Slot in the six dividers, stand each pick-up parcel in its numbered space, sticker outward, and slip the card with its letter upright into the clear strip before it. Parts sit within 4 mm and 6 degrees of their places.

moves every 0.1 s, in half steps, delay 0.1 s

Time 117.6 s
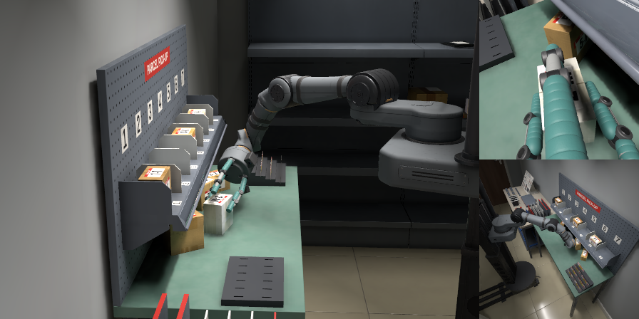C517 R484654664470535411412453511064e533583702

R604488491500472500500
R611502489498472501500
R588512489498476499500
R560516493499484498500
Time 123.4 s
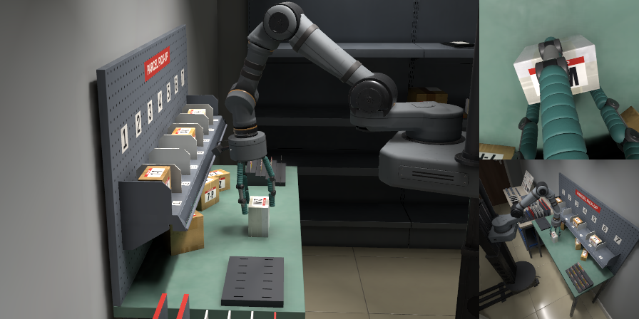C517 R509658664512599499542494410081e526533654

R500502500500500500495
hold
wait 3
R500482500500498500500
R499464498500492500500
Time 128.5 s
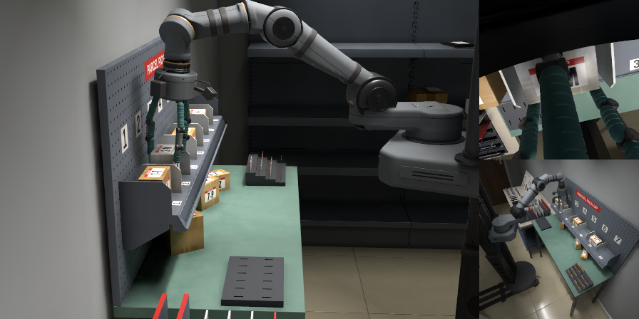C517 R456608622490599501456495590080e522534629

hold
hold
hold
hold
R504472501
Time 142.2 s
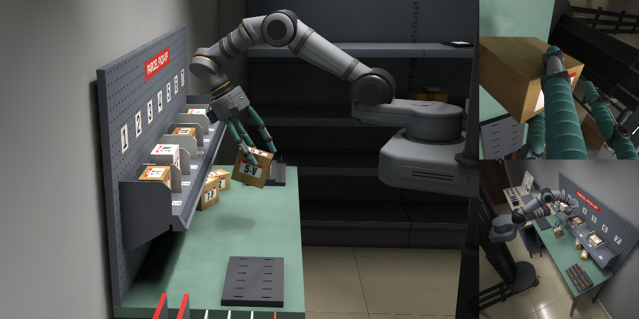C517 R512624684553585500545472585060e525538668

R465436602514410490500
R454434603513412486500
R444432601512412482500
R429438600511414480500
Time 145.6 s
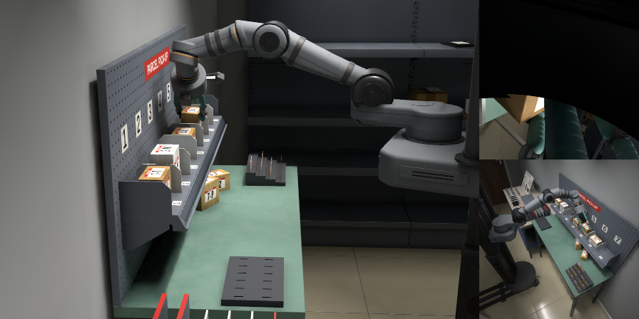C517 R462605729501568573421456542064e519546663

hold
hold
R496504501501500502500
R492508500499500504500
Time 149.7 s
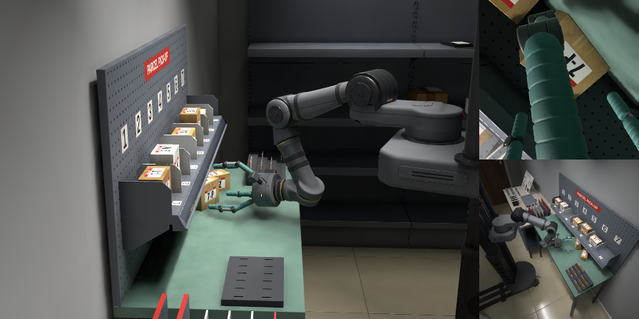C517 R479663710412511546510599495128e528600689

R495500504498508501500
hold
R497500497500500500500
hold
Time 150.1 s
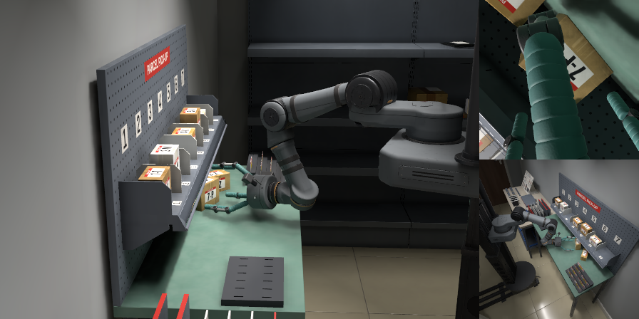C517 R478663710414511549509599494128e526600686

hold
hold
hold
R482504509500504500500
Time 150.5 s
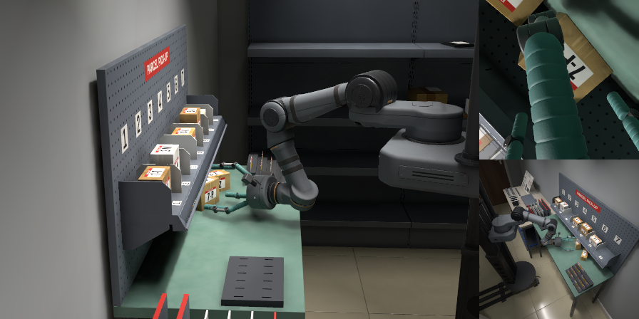C517 R478663711414511549509599494128e526600686

R464508519500506500500
R455508523
R458506527499502498500
R471504521
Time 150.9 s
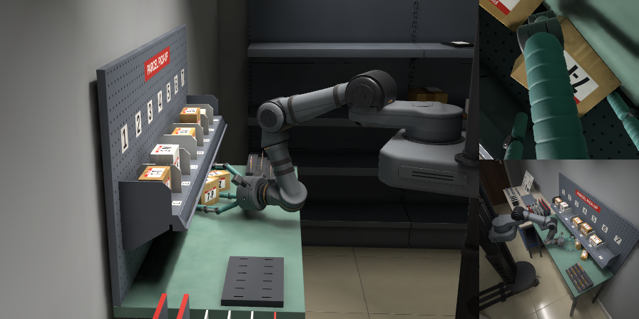C517 R469664715415510551509599494128e523599683

R481502512
R491500505
hold
hold
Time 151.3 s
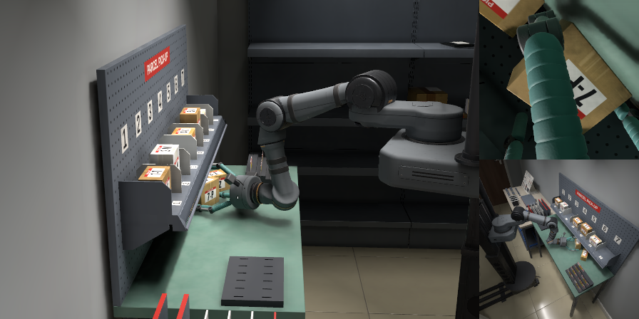C517 R467665717415511552509599494128e523599683

R500500500500500500484
hold
hold
hold
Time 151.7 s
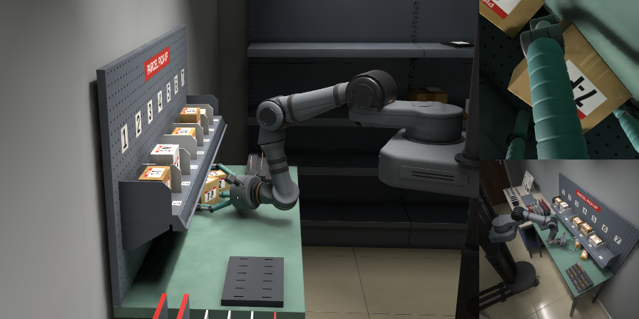C517 R467665717415511552509599494119e523599683

hold
hold
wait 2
R501500502500500500505
hold
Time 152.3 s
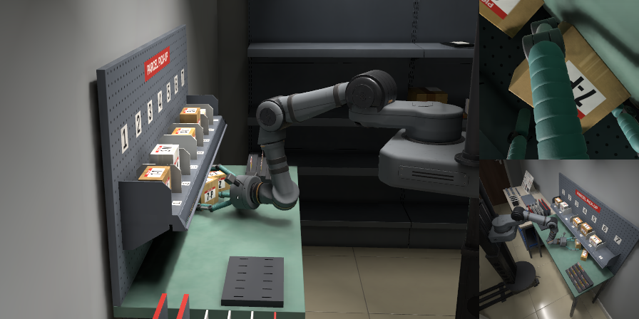C517 R467665717415511552509599494117e523599683

hold
hold
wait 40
R507490502500498500500
R519480509501496502500
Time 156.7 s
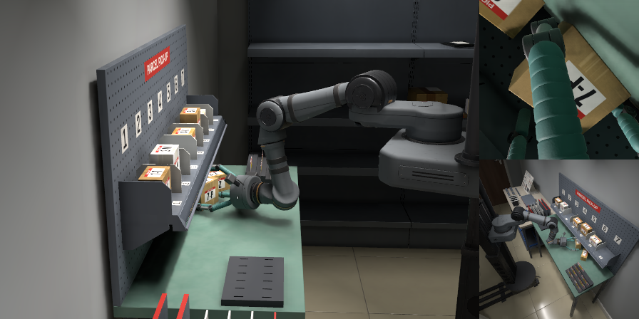C517 R467664717415511551510599494117e523598684

R543478527501492502500
R569482545501486502500
R590486560499478502500
R600492565499472502500
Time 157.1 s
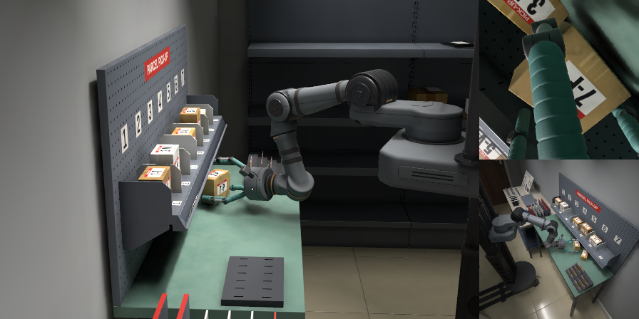C517 R481660726410511543510599494117e538595705

R605500555501472502500
R605508541502476499500
R584516526502482499500
R556520513500490500500
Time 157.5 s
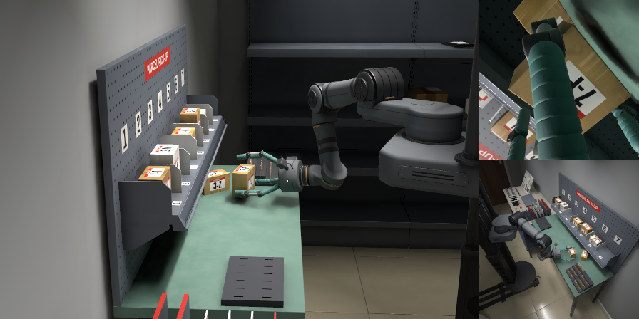C517 R502662735404511527510599497117e568597728

R527520507500496500500
R507516502
R500508500
hold
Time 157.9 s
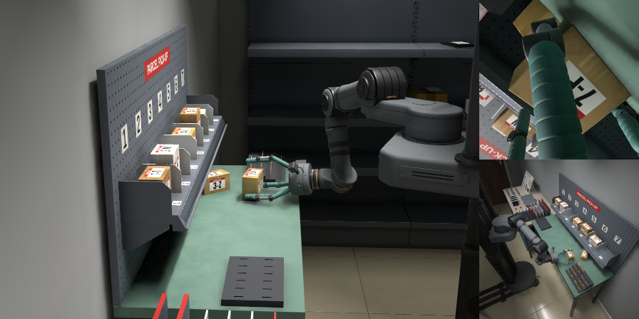C517 R505665736404510525510599497117e573600729

hold
R500500500500500500511
hold
hold
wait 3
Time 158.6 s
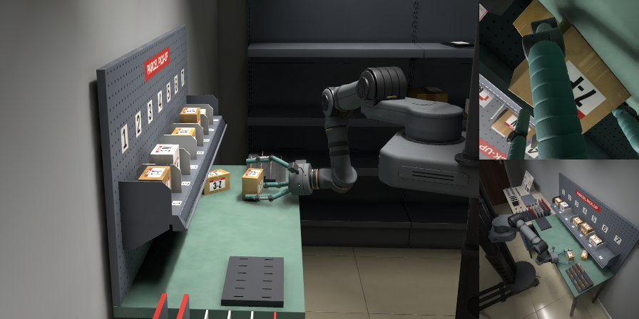C517 R505665736404511525510599497122e573600729

hold
hold
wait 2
R529496492
R556492486500498500460
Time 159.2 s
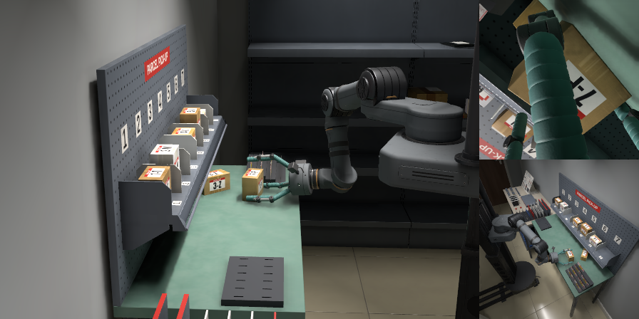C517 R506665735404511525510599497128e575600730

R565486486504490499460
R558480485510478497460
R552466485519458494460
R550456486528438490462
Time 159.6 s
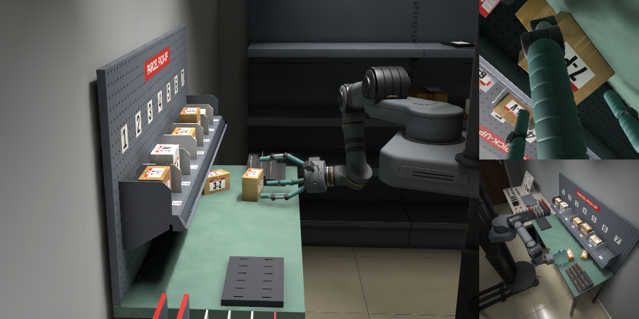C517 R519661732402511514512599503112e592594738

R542454486532428482500
R531458485533424476500
R513466486535426469500
R499474490536430465500
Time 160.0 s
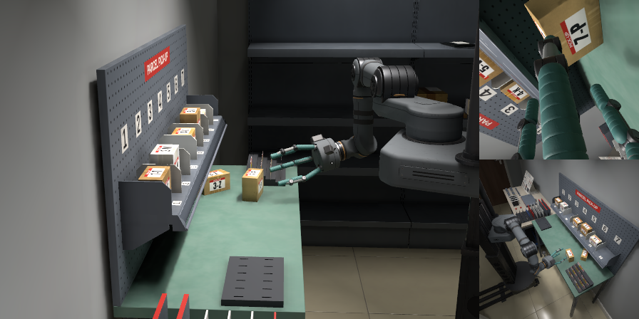C517 R527651729410528467516593534078e593571742

R487480491537432460500
R479486491540436457500
R473490491544440456500
R469494492546442456500
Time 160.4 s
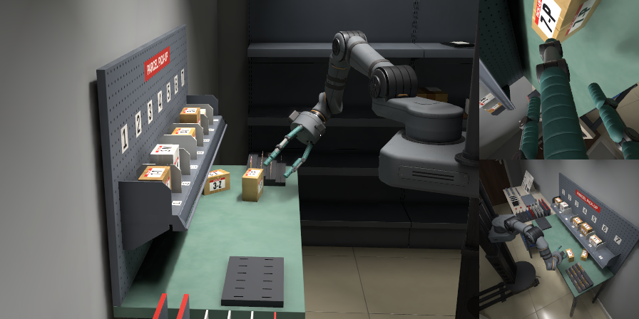C517 R525647726447564443516573567078e573553732

R469496492550446457500
R469496492554448457500
R469496492557448459500
R467496493559448460500
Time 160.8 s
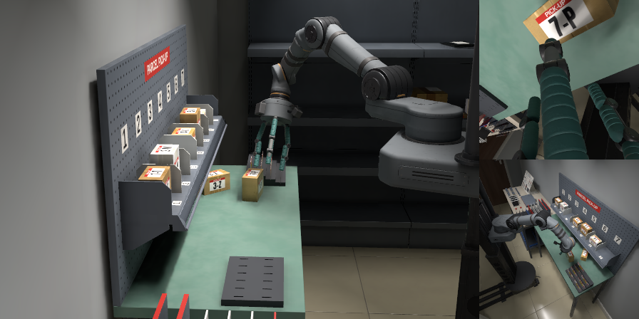C517 R519647725494592461502539592078e550544713

R467496495562450463500
R467494495563452467500
R467494493564450469500
R466496491566448471500
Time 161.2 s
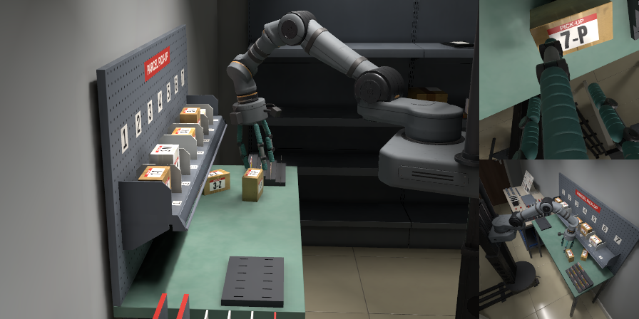C517 R513646724525596510471498596078e532541688

R471500492568448474500
R473504491564446477500
R477506494557450482500
R484508496548456484500
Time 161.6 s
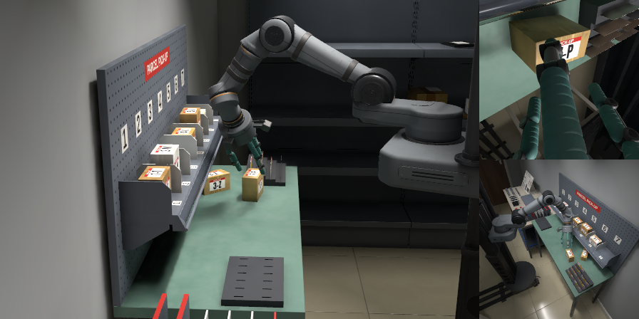C517 R507646723527574562435467568078e520546667

R492510500530472489500
R497508503513486496500
hold
hold
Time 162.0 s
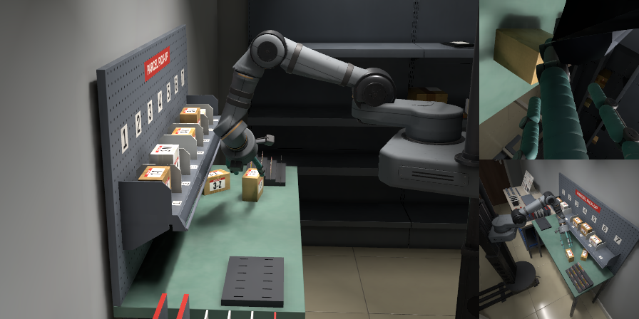C517 R506648724518559579422460548078e517552662

hold
R504514515
R507528531
R510534541
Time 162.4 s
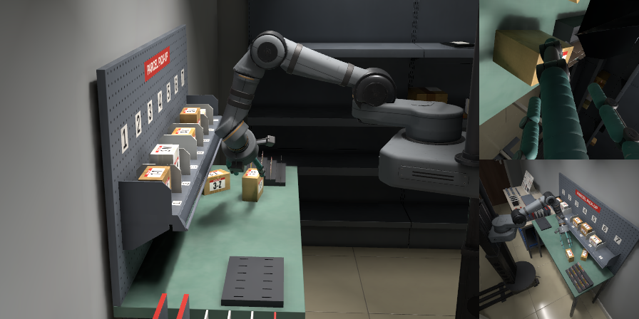C517 R506650726518559579422460548078e517554665

R507530540
R506522527
R502512516
R500506508
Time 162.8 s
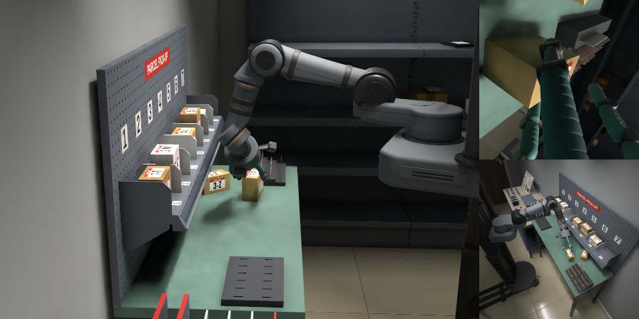C517 R508656733518559579422460548078e517559670

hold
R500500500
R501498498500500500473
hold
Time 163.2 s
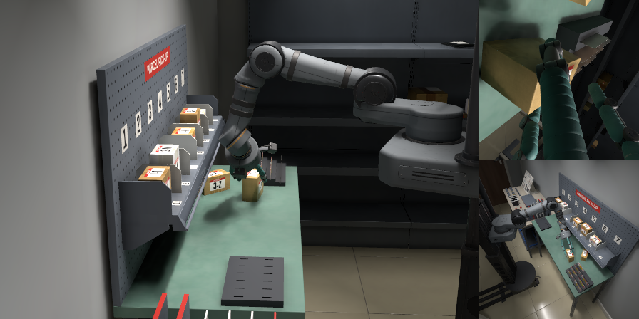C517 R508656734518559579422460548078e517559670

R500500500
hold
hold
hold
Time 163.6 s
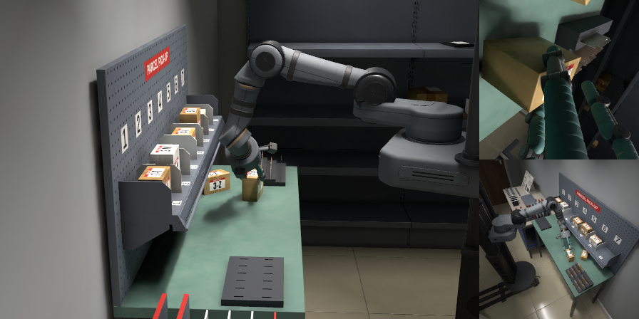C517 R508656734518559579422460548059e517559670

hold
R500500500500500500492
hold
hold
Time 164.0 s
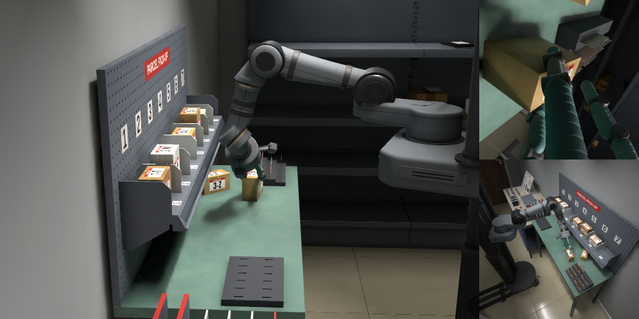C517 R508656734518559579422460548057e517559670

R500500500500500500504
hold
hold
R500480500
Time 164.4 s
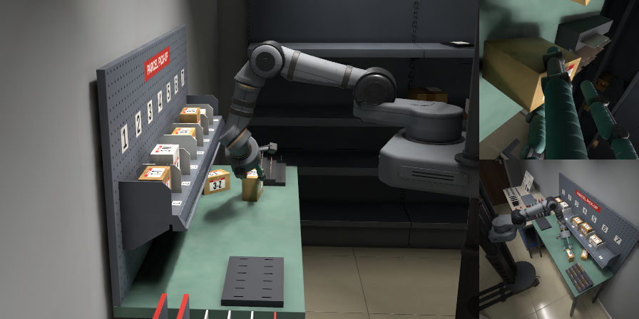C517 R508656734518559579422460548057e517559670

R497454505
R485424529499496496500
R473402558496492495500
R469396580496490495500
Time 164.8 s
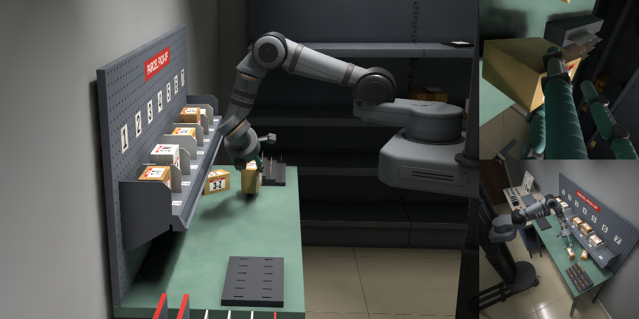C517 R506644738517559579420462547057e522547673

R470398590499488496500
R471404596501486498500
R472406598503484497500
R474408599503482497500
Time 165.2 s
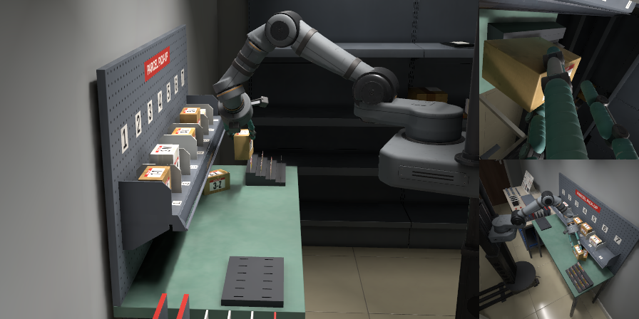C517 R499622757512561578415465540057e531538683

R472410599504480499500
R462416600504476501500
R451432597505472503500
R436462583502472508500
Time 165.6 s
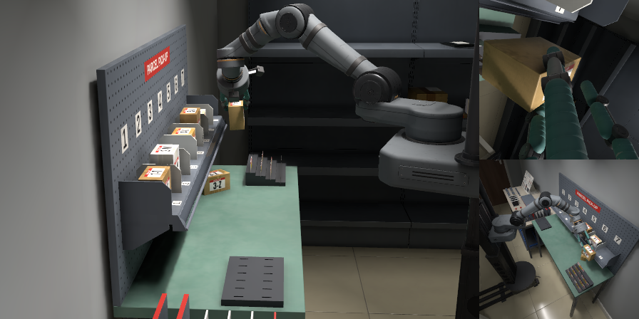C517 R492604779500560580410465526057e537537692

R433494563501472510500
R448506536502480508500
R470508513501490504500
R485504498
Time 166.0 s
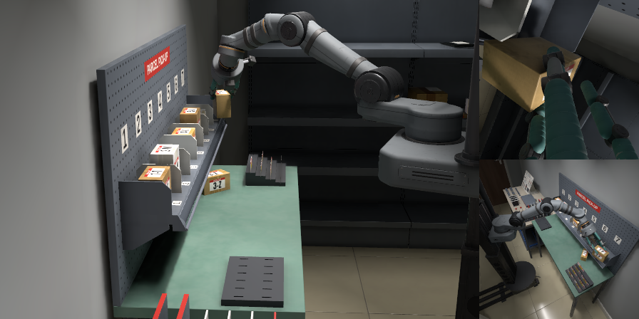C517 R481602791484559579409460512057e537543698

hold
hold
hold
R489508499498500501500
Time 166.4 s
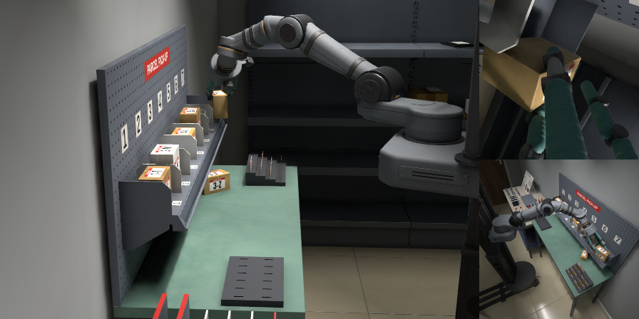C517 R480602791484559579409460511057e537544698

R479514498
R479518500
R487518499
R496512501
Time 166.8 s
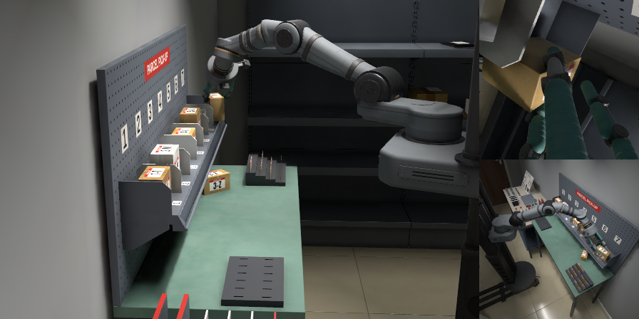C517 R476606791484560578409461512057e534549699

R500508500
hold
hold
R500506500498500499512
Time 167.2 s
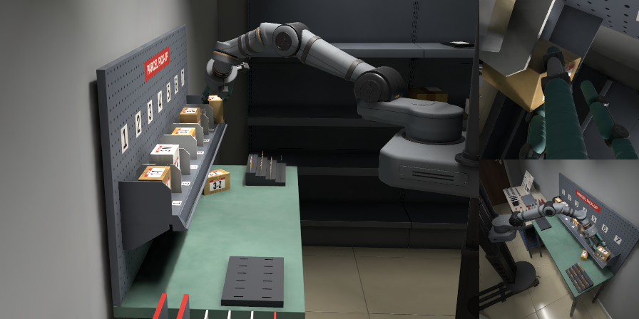C517 R476607791483560579409460511057e534549699

hold
hold
hold
hold
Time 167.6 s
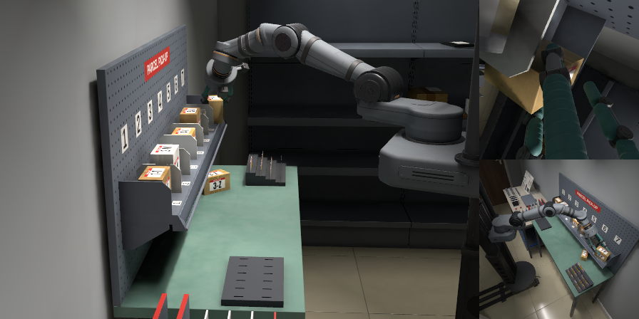C517 R476608791484560578409461511070e534550699

hold
hold
R506482477
R510466455501500502500
R512460449496506507500
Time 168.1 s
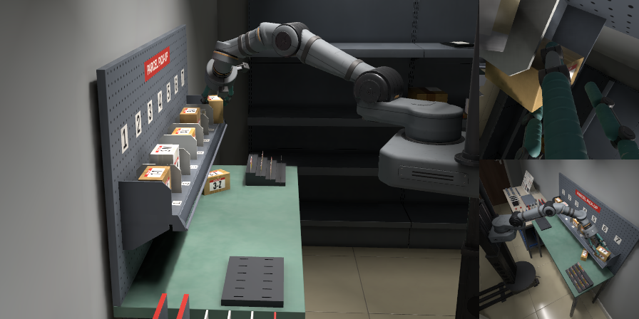C517 R476605788483560578409460511070e536543696

R515470458489512512500
R516486475478524525500
R519498488467536538500
R522504498460542549500
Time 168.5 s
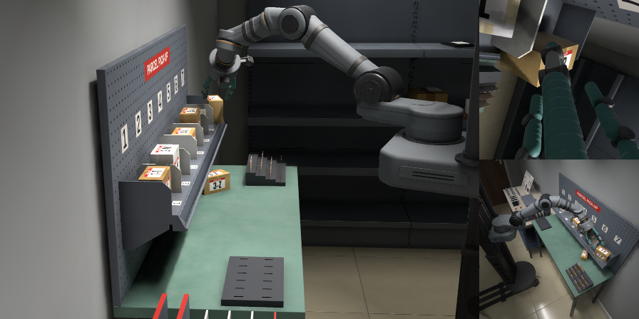C517 R480600780484566573418449528070e539536694

R521508500455544553500
R520510503453546555500
R516510506451546556500
R514510506451546556500
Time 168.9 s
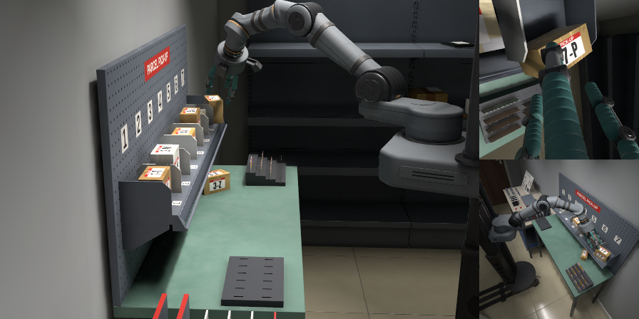C517 R484602779477580555458440568070e546535702

R513512509451544554500
R511510509450544552500
R512510511448544552500
R510508512446542553500
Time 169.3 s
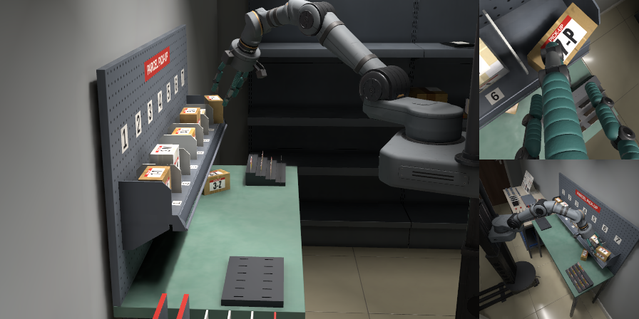C517 R486604781459584536507464593070e556536711

R510508514446542553500
R508508514446542551500
R507508517444542551500
R506508519444540551500
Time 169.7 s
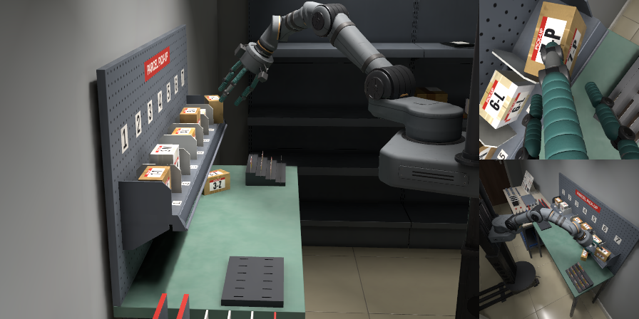C517 R488605783437575520543512589070e566539721

R506512521444540551500
R507518523445542549500
R507524523445542547500
R506526521450538543500
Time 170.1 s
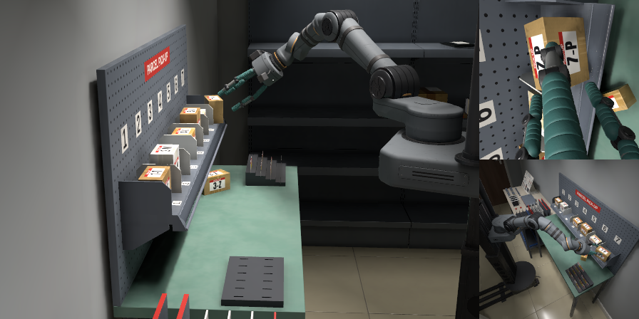C517 R489608788418555516553563557070e573545728

R503524518460532534500
R497514511476518519500
R490506503490508509500
R494502500
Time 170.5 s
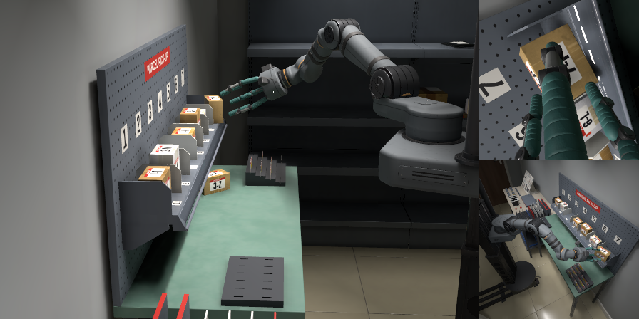C517 R489612791411541520545585528070e574550731

hold
R500500500500500500500
R500500500
R498500501
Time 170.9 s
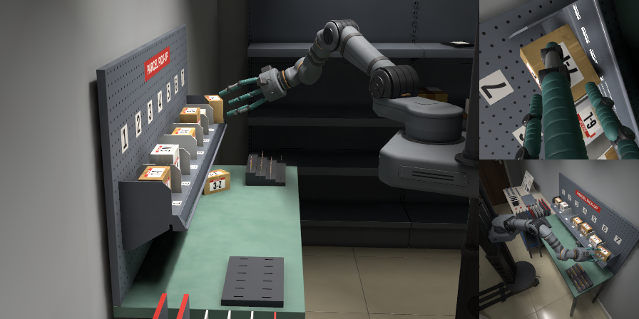C517 R488612791411540521544585527070e573550731

R488500501
R476500503
R471500502
R473502499
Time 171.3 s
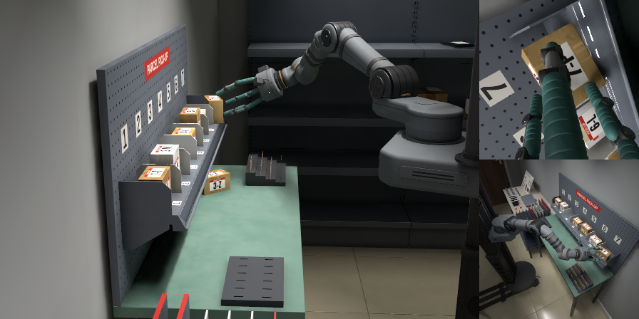C517 R484612791411540520545585527070e571552731

R473500499501500502500
R473500499
R473500499
R472500498
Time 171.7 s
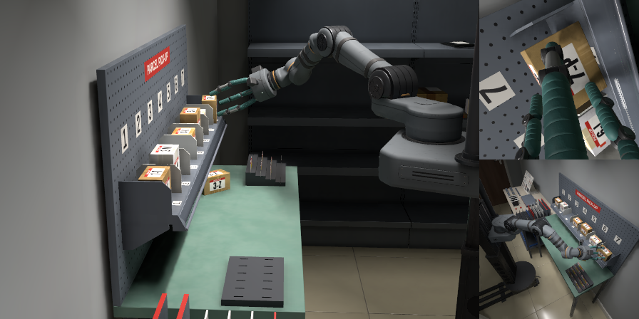C517 R478612791410540520544585528070e568555730

R479500498
R485500500
hold
hold
